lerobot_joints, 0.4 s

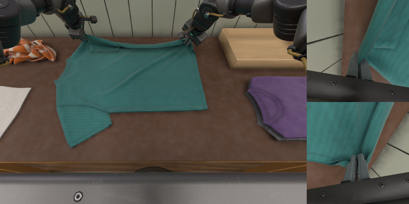R joints 101 12 -127 58 -42 8 -167, 782 -178 48, 48 10 -87, 63 65 43, 4. L joints 99 17 -129 41 -48 10 -146, 812 361 64, 50 13 -86, -87 6 -49, 3. Torso joints 623. Base. Head 0 57. Camera 120 0 505, 54 0 -84, 0 -100 0
{"right_j1.pos": 101.4, "right_j2.pos": 11.6, "right_j3.pos": -127.1, "right_j4.pos": 57.6, "right_j5.pos": -41.6, "right_j6.pos": 8.4, "right_j7.pos": -166.7, "right_grip.pos": 4, "left_j1.pos": 99.3, "left_j2.pos": 17.3, "left_j3.pos": -129.0, "left_j4.pos": 41.1, "left_j5.pos": -48.2, "left_j6.pos": 10.4, "left_j7.pos": -146.5, "left_grip.pos": 3, "t1.pos": 622.8, "forward.pos": 0.0, "left.pos": 0.0, "turn_left.pos": 0.0, "pan.pos": -0.1, "tilt.pos": 57.3}

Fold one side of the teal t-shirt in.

{"right_j1.pos": 99.3, "right_j2.pos": 13.7, "right_j3.pos": -128.7, "right_j4.pos": 54.4, "right_j5.pos": -38.7, "right_j6.pos": 10.1, "right_j7.pos": -170.0, "right_grip.pos": 0, "left_j1.pos": 95.7, "left_j2.pos": 14.8, "left_j3.pos": -127.7, "left_j4.pos": 39.1, "left_j5.pos": -44.9, "left_j6.pos": 9.0, "left_j7.pos": -144.5, "left_grip.pos": 1, "t1.pos": 622.9, "forward.pos": 0.1, "left.pos": 0.0, "turn_left.pos": 0.0, "pan.pos": -0.1, "tilt.pos": 57.3}
